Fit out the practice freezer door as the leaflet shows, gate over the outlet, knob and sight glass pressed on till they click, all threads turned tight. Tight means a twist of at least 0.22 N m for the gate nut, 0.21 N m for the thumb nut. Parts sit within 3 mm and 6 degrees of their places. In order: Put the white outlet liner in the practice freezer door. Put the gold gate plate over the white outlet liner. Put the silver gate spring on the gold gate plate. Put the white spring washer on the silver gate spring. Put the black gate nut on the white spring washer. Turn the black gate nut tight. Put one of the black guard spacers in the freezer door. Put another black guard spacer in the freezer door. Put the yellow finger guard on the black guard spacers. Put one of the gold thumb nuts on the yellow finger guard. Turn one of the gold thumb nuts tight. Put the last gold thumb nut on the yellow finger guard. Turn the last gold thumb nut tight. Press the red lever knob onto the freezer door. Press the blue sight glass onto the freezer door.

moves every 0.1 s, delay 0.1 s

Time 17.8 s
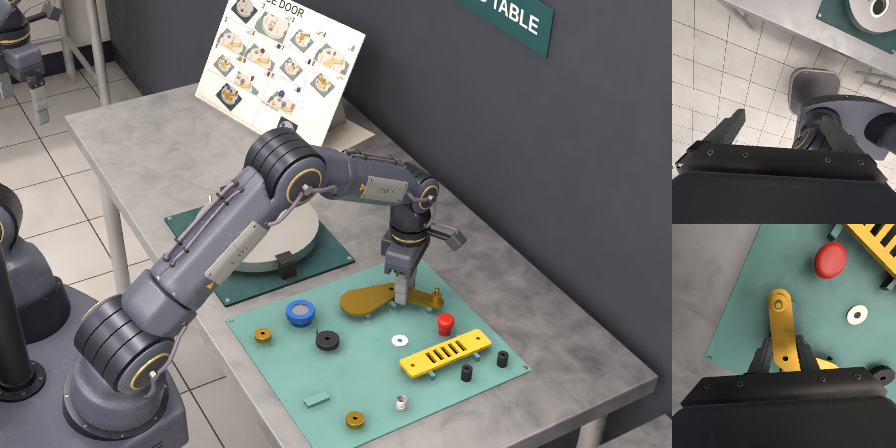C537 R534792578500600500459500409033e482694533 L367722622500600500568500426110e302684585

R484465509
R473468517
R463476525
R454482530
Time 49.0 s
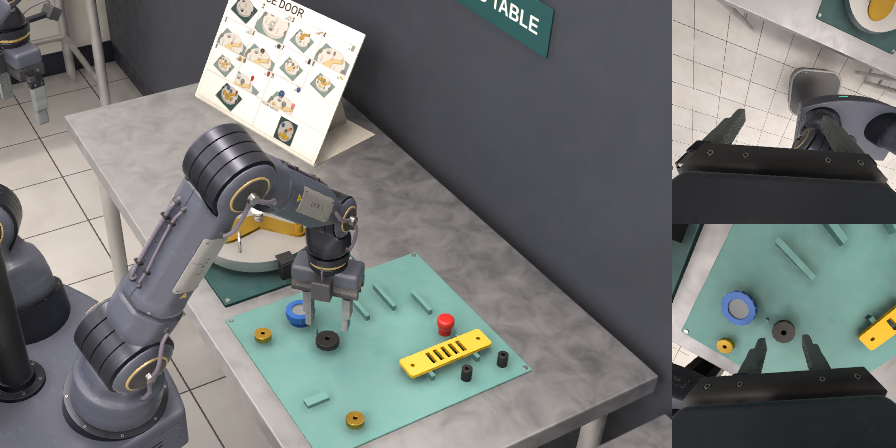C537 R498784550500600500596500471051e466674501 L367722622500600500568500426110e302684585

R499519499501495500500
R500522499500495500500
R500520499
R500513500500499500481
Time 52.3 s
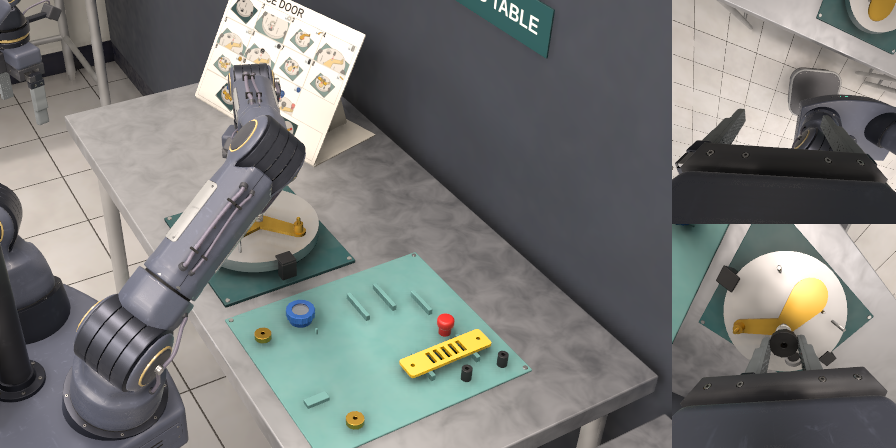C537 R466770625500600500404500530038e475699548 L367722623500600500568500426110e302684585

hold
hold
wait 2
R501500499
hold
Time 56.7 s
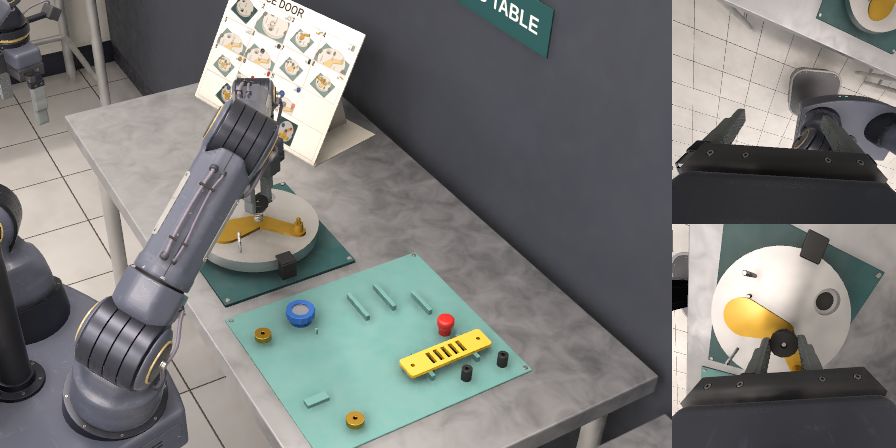C537 R467777625500600500569500572038e466693550 L367722623500600500568500426110e302684585

R499501498500561500500
R499501499500562500500
R499501499500563500500
R499501499500562500500
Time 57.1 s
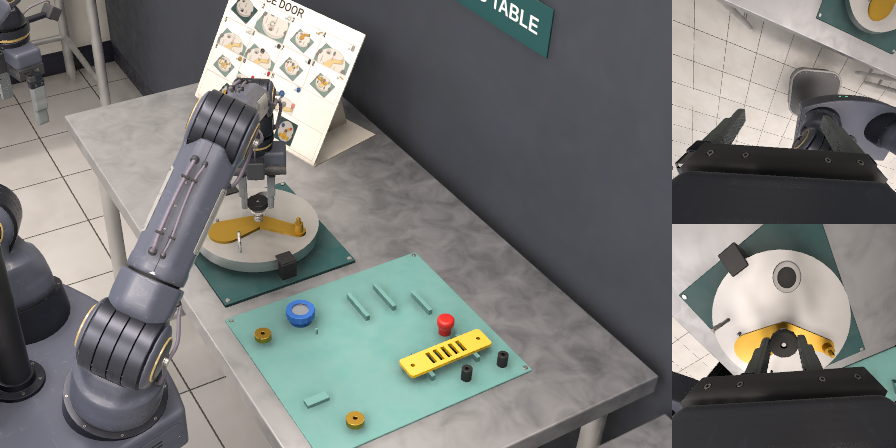C537 R466777625500600500600500492038e460689552 L367722623500600500568500426110e302684585

R499501499500562500500
R499501499500563500500e486497504
R499501499500562500500
R500501499500563500500
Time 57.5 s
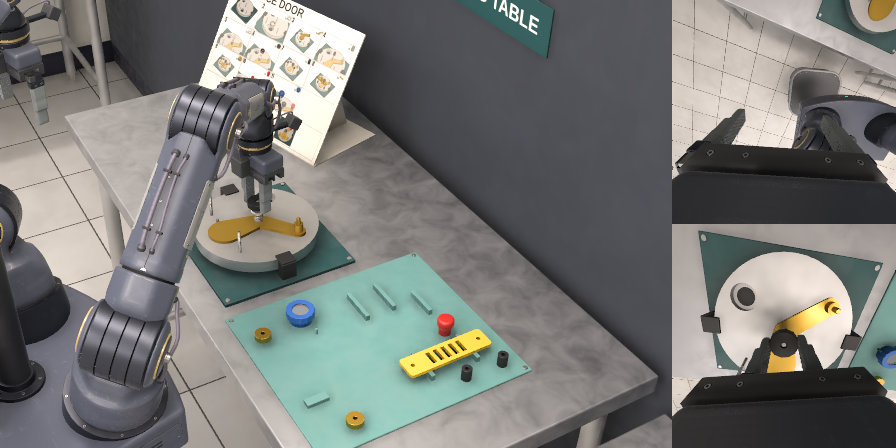C537 R466777625500600500547500411038e452687554 L367722623500600500568500426110e302684585

R500501499500562500500
R500501500500563500500
R500501500500562500500
R500501500500562500500
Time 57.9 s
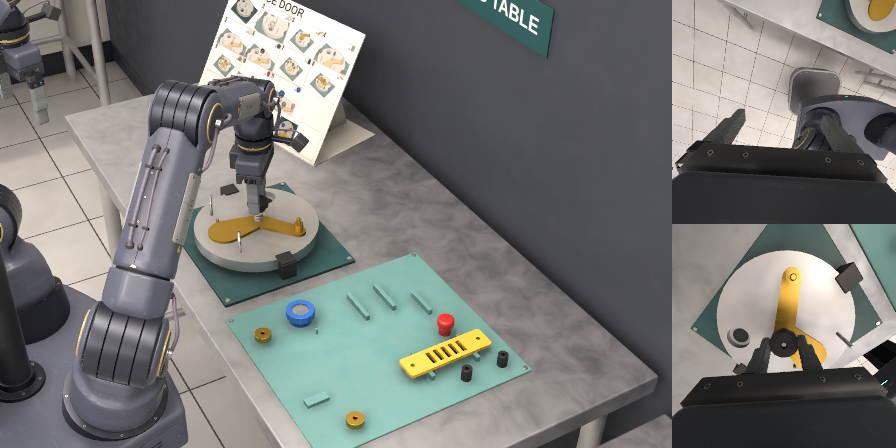C537 R466777625500600500470500405038e446687556 L367722623500600500568500426110e302684585

R500501500500553500510
R500501499500513500508
R500501499500467500500
R500501498500442500500
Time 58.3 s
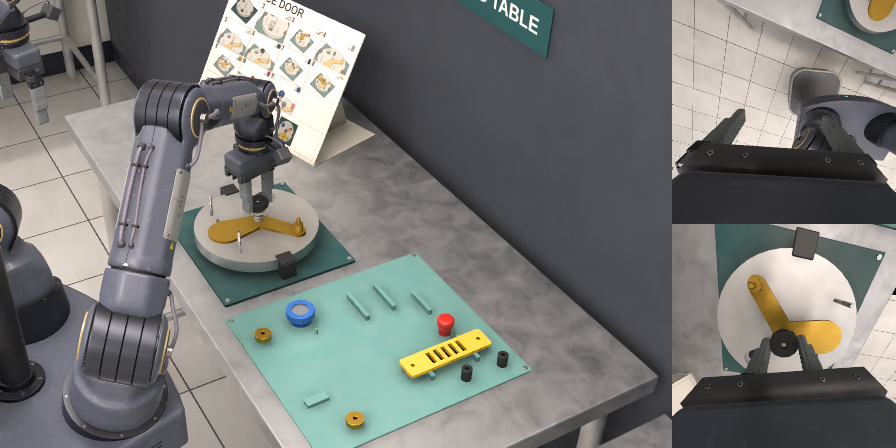C537 R466777625500600500433500426044e441687558 L367722623500600500568500426110e302684585

R500500498500438500500
R500499497500437500500
R500499498500438500500
R500499498500437500500
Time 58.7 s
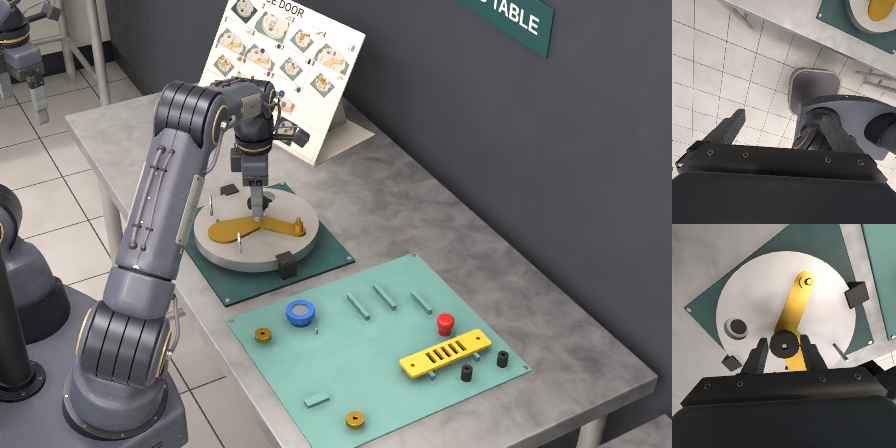C537 R466777625500600500515500401046e448687555 L367722623500600500568500426110e302684585

R500499498500437500500
R500499498500437500500
R500499498500438500500
R500499499500438500500
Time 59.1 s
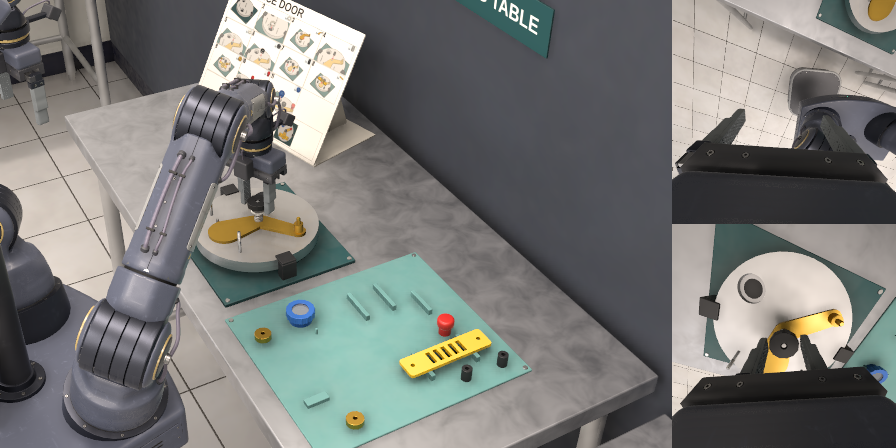C537 R466777625500600500587500451046e455688553 L367722623500600500568500426110e302684585

R501499499500439500500
R501500499500438500500
R501500499500438500500
R500499499500438500500
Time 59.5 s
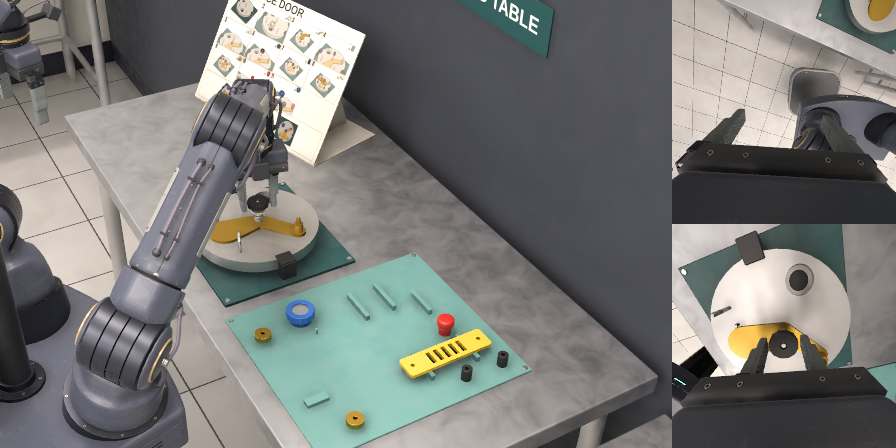C537 R467777625500600500588500547046e463691551 L367722623500600500568500426110e302684585

R500499499500438500500
R500500499500438500500
R500500499500439500500
R499499499500438500500
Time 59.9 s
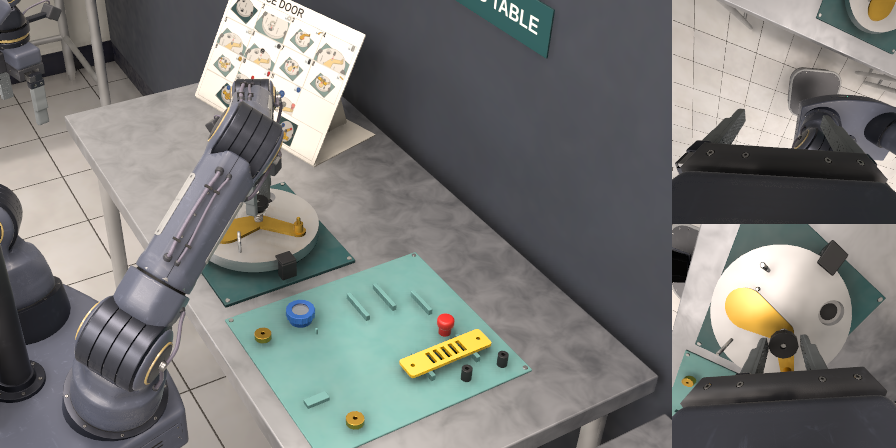C537 R467777625500600500519500598046e469695550 L367722623500600500568500426110e302684585

R500499499500437500500
R500500498500438500500
R500500499500439500489
R499499499500438500500
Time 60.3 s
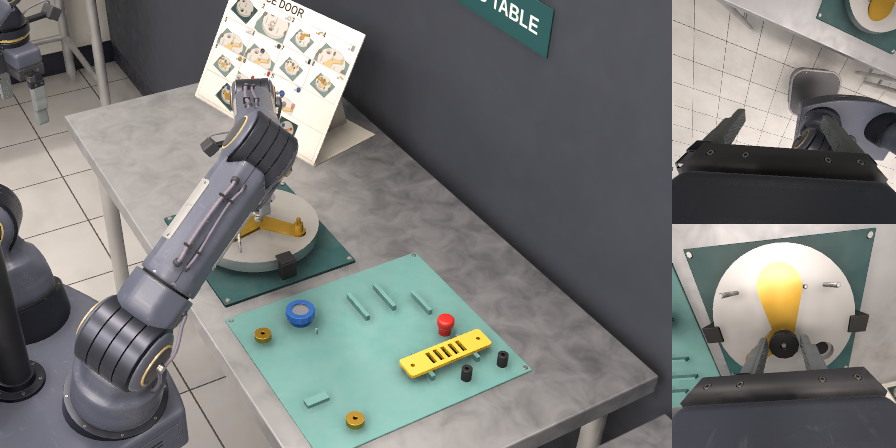C537 R467777625500600500444500583046e473698550 L367722623500600500568500426110e302684585

R499499499500442500500e513512498
R500499498500464500500
R500500498500485501500
hold
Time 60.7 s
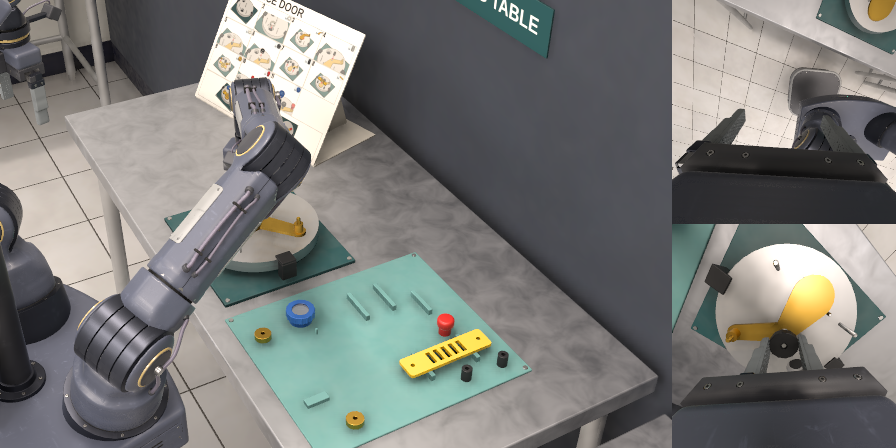C537 R467777625500600500405500530039e477702549 L367722623500600500568500426110e302684585

hold
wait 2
R500500498500525500500
R500500498500550500500
R500500498500562500500
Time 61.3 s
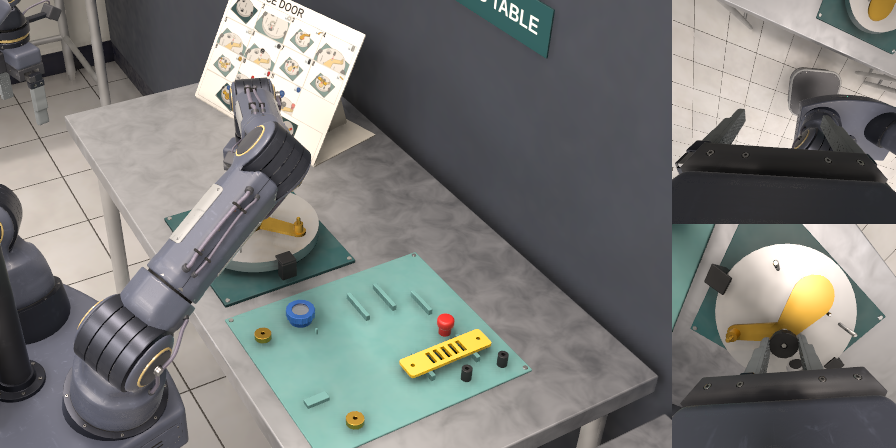C537 R467777625500600500409500541039e477701549 L367722623500600500568500426110e302684585

R500500498500563500500
R500500499500562500500
R499500499500563500500
R499500499501562500500
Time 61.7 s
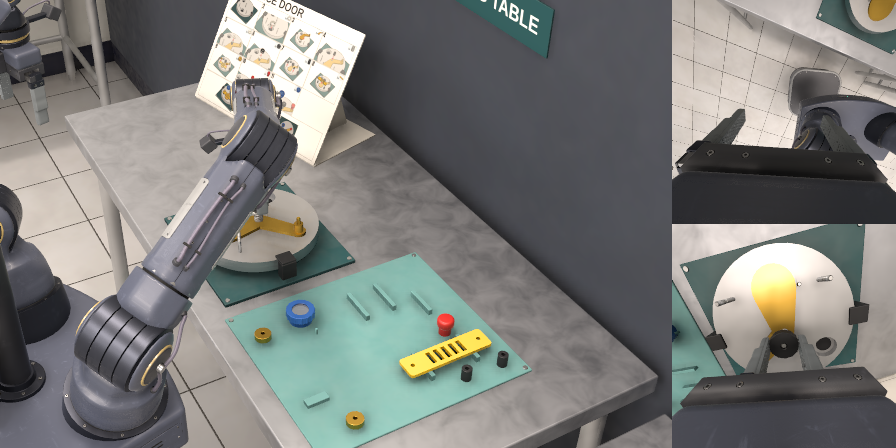C537 R467777625500600500475500597039e472697550 L367722623500600500568500426110e302684585

R499500499500561500500
R500500499500562500500
R500500499500561500500
R500500499500562500500
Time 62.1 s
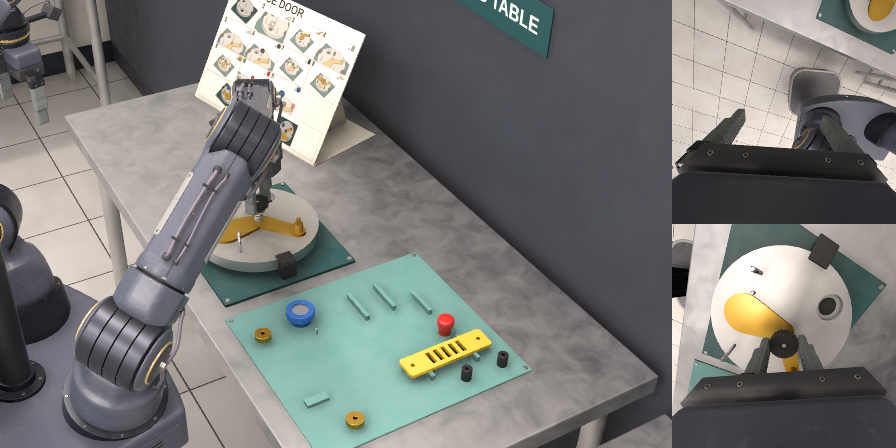C537 R467777625500600500560500580039e466693551 L367722623500600500568500426110e302684585

R500500499500563500500
R500500499500563500500
R500500499500561500500
R500500499500561500500
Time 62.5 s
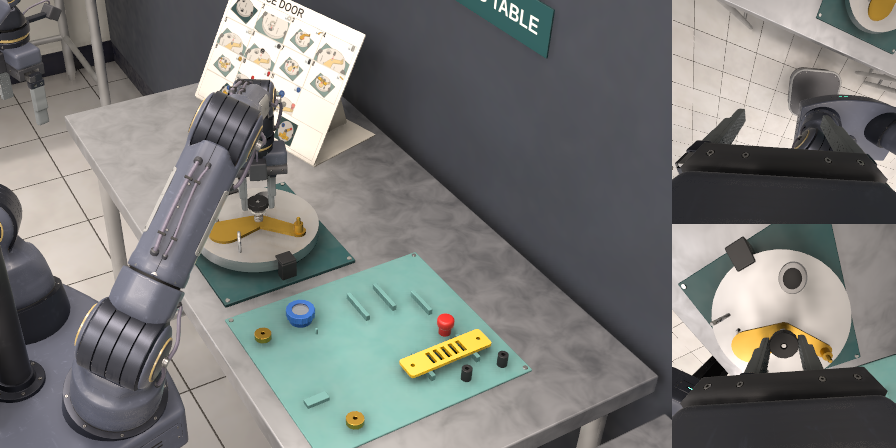C537 R466777625500600500600500492039e458689552 L367722623500600500568500426110e302684585

R500500499500562500500
R500500499500562500500
R500500499500561500500
R500500499500562500500
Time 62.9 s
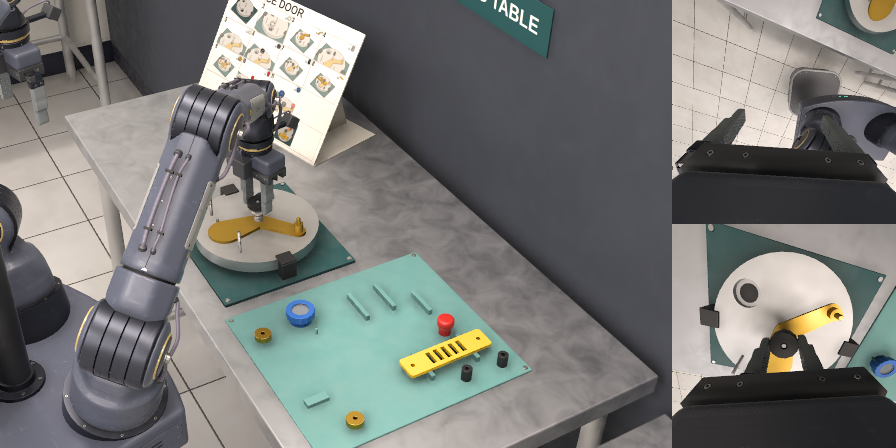C537 R466777625500600500556500417039e451687554 L367722623500600500568500426110e302684585

R501500499500562500500
R501500499500563500500e486499505
R501500499500562500500
R501500499500561500500
